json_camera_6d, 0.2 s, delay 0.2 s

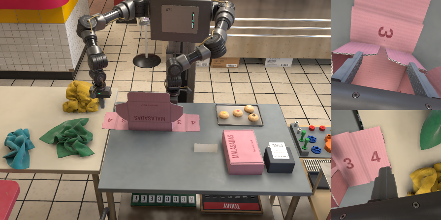R -351 -23 1975, 1 77 64, -100 -3 6, 0. L 43 9 1968, 0 79 61, -5 61 -79, 81. Camera 2092, 0 -78 -62
{"right": {"position": [-0.351, -0.023, 1.975], "rotation": [-0.067, 0.641, -0.765, -0.998, -0.033, 0.059], "gripper": 0.000}, "left": {"position": [0.043, 0.009, 1.968], "rotation": [0.999, 0.033, -0.036, -0.048, 0.611, -0.790], "gripper": 0.081}}

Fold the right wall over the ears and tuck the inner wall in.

{"right": {"position": [-0.373, 0.025, 2.008], "rotation": [-0.001, 0.634, -0.773, -1.000, -0.002, -0.001], "gripper": 0.000}, "left": {"position": [0.043, 0.016, 1.974], "rotation": [0.999, 0.032, -0.037, -0.049, 0.623, -0.781], "gripper": 0.082}}
